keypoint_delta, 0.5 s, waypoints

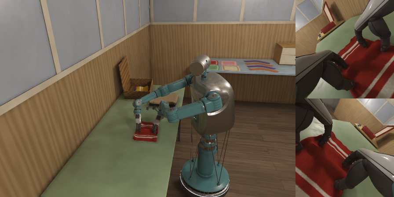R -101 1024 1550, 4 100 -2, -8 -1 -100, 53, tips 15 9 124, 21 75 125, 4 78 125. L 27 1024 1533, -16 99 3, 35 2 94, 50, tips 16 -13 124, 21 -75 125, 4 -81 125. Base. Camera 1040, -1 43 90, 100 3 0

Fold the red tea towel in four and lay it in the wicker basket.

R499505501500499485503500516t500509500i500491500m500492500 L500505500496499487505500512t499494500i500510500m500507501 B500500500
